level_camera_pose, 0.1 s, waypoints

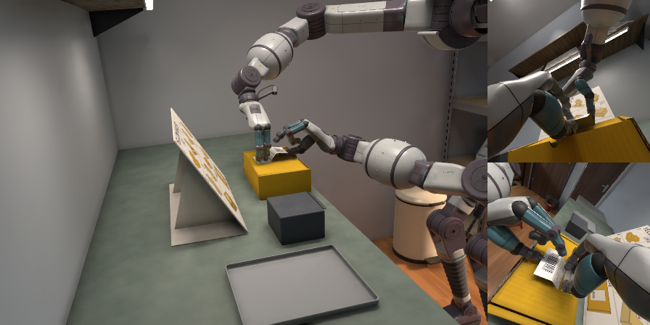R 30 389 1217, -1 100 -1, 14 -1 -99, 25, tips 21 35 153, 30 81 155, 6 81 154. L 95 366 1218, -93 31 -19, 26 94 23, 19, tips 21 -28 153, 23 -81 154, 9 -54 91. Base. Camera 489, -2 32 95, 100 8 0
R507597554499600499514499401025t500500500i500500500m500500500 L524592555407531481526594523019t500500500i500500500m500500500 B500500500

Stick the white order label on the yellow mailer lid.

R507600554499600498514498401026 L523590555406527481522595523017t502497501m500500502
